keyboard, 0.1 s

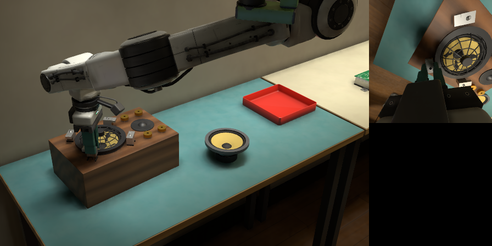R -246 689 1027, 0 100 0, 12 0 99, 17. Base. Camera 1650, 0 51 86, 100 0 0

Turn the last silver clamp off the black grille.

> f2 z12
